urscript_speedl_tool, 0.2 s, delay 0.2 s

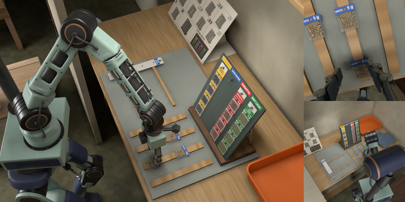R -27 1232 663, 0 100 1, 37 1 -93, 57. Base. Camera 1303, -2 80 60, 100 3 0

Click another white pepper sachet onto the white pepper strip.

speedl(in_tool([-0.002, 0.002, -0.001, 0.00, 0.00, 0.00]), a=5)
rq_move(150)
set_base([0.000, 0.000, 0.00])
